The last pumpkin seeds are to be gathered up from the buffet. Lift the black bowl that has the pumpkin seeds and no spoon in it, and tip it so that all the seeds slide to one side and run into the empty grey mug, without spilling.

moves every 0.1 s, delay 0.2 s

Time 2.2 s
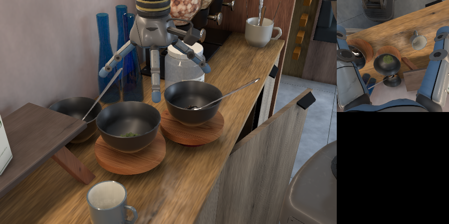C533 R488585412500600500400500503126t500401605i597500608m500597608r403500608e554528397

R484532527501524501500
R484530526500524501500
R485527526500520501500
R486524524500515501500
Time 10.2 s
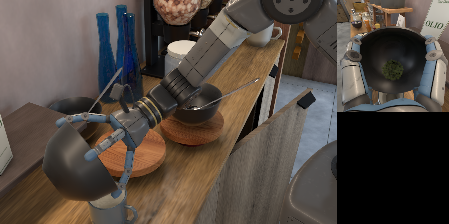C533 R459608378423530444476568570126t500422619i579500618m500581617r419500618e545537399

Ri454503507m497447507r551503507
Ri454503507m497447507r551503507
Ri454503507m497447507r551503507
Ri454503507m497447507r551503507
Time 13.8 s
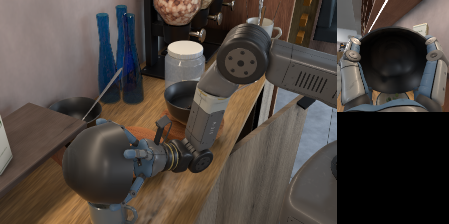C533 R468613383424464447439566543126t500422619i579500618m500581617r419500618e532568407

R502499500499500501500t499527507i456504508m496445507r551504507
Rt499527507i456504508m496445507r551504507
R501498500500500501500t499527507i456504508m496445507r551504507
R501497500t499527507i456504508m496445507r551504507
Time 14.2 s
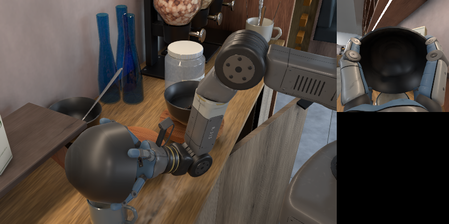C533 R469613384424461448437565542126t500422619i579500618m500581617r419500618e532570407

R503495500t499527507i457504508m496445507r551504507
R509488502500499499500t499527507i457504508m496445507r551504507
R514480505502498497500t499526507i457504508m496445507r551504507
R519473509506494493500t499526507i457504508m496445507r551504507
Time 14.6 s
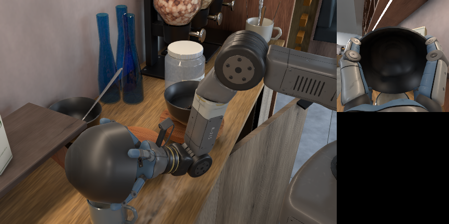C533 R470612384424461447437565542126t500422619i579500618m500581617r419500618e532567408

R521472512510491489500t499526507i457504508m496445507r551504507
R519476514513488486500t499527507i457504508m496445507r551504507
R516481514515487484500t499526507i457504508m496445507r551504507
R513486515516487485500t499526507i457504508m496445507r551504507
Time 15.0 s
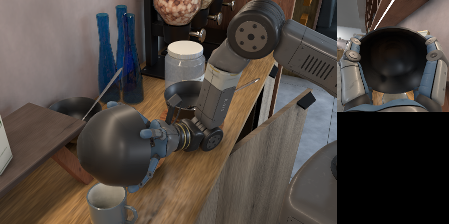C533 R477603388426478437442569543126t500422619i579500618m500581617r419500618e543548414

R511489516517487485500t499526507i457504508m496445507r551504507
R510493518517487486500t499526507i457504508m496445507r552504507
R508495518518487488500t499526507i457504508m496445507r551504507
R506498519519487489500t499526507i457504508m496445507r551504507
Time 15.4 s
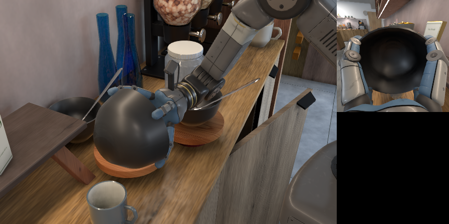C533 R482599394439512422449570550126t500422619i579500618m500581617r419500618e553537415

R505500519520487489500t499526507i457504508m496445507r551504507
R504503520520487490500t499526507i457505508m496445507r551504507
R502504520520487491500t499526507i457505508m496445507r552504507
R501506520521487492500t499526507i457505508m495445507r552504507
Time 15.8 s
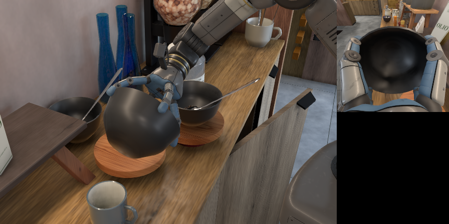C533 R485600403460545420450563560126t500422619i579500618m500581617r419500618e554536415

R500508520522488493500t499526507i457505508m495444507r551504507
R498509520522488494500t499526507i457505508m495444507r551505507
R497510520522487495500t499526507i457505508m495444507r551505507
R496511520522487496500t499526507i458505508m495444507r551505507
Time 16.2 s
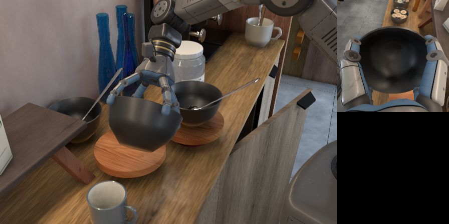C533 R485604412482573434445548568126t500422619i579500618m500581617r419500618e549540415

R494511519522487498500t499526507i458505508m495444507r551505507
R493511518522487499500t499526507i458505508m495444507r551505507
R493512518522487500500t499526507i458505508m495444507r551505507
R492512518523487501500t499526507i458505508m495444507r551505507
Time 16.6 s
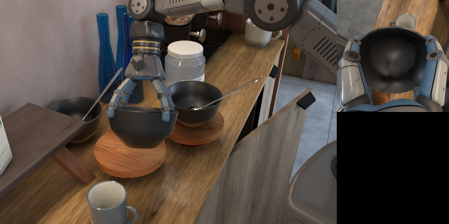C533 R482610421497591460433528569126t500422619i579500618m500581617r420500618e543546412

R490513518522488502500t499526507i458505508m495444507r551505507
R487514519517490502500t499526507i458505508m495444507r551505507
R486514519512493502500t499526507i458505508m495444506r551505507
R490515512507496502500t499526507i458505508m495444506r551505507
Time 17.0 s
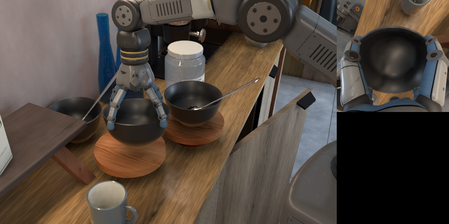C533 R478617430501600491421506561126t500422619i579500618m500581617r420500618e539550409

R495514505t499526507i458505508m495444506r551505507
R500509501t499526507i458505508m495445506r551505507
R501504500t499526507i458505508m495445506r551505507
R502501500t498526507i458505508m495445506r551505507
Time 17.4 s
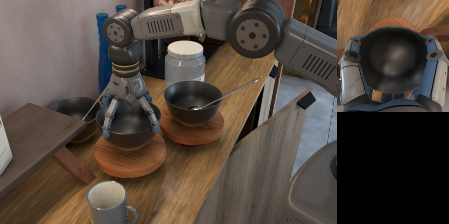C533 R473624435500600500418500557126t500422619i579500618m500581618r420500618e537556410

Rt498526507i458505508m495445506r551505507
Rt498526507i458505508m495445506r551505507
Rt498526507i458505508m495445506r551505507
R502500500t499518506i471503508m497461509r536503509
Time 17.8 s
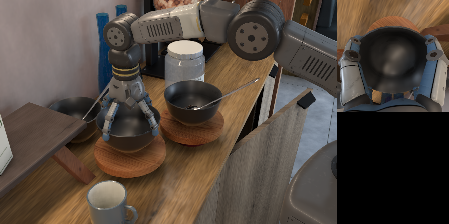C533 R473625435499600500418499557126t500422619i579500618m500581617r420500618e537556410

Rt500505502i492501504m499489505r510501505
Rt500499499i501500499m500501499r499500499
R501500500t500497498i503500498m500503498r497500498
Rt500494496i505500497m500504497r496500497
Rt500488492i511500494m500510494r491500494
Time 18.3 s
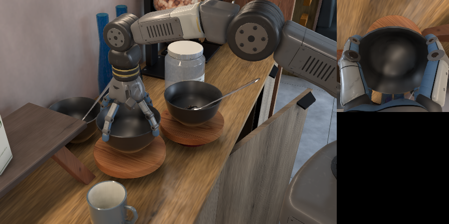C533 R473626435500600500418499557126t500419617i582500616m500584616r416500616e537556410

Rt500491494i511500494m500508495r491500494
R502499500500500499500t500496497i504500497m500502498r497500498
R502497499t500494495i505500496m500505496r494500496
R502491499500500500500t500495496
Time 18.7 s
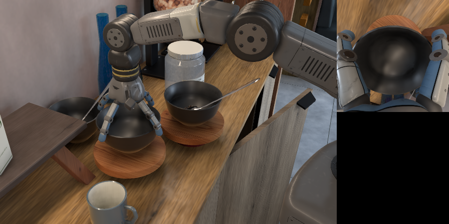C533 R473626435500600500418500557126t500409611i593500611m500591611r409500611e536557410

R504483499m500506496
R508472498
R512463496
R519457493
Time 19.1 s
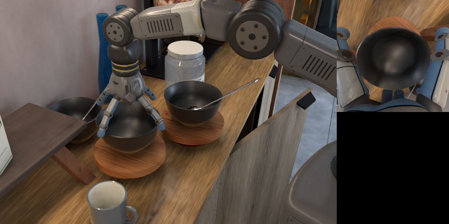C533 R474619434500600500418500557126t500405607i596500608m500595609r404500608e538553409

R525458490
R528466489
R527475489
R521484492
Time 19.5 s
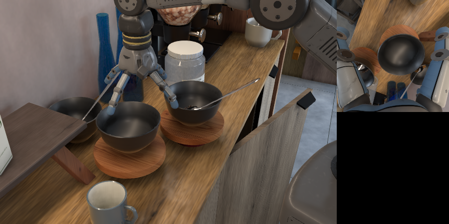C533 R484602431500600500418500557126t500405607i596500608m500595609r404500608e547537405

R514491495
R507496498
hold
hold
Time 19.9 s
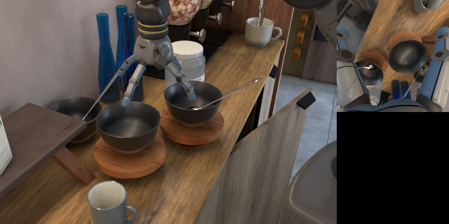C533 R490598428500600500418500557126t500405607i596500608m500595609r404500608e553530403

hold
hold
hold
hold
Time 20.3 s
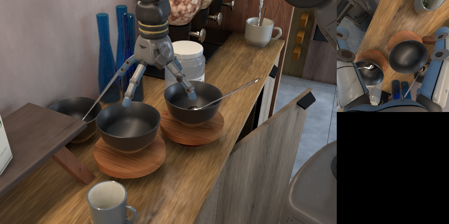C533 R489598428500600500418500557126t500405607i596500608m500595609r404500608e553530403

hold
hold
hold
hold
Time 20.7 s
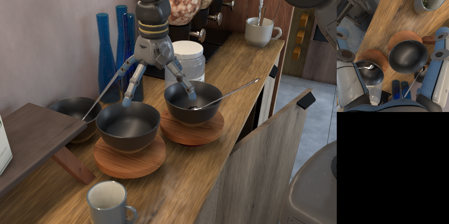C533 R489598428500600500418500557126t500405607i596500608m500595609r404500608e553530403

hold
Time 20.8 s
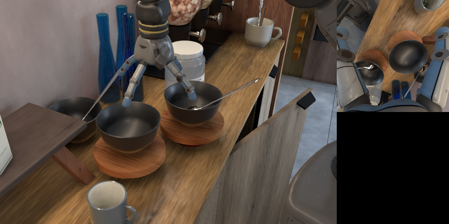C533 R489598428500600500418500557126t500405607i596500608m500595609r404500608e553530403

hold
hold
hold
hold
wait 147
done
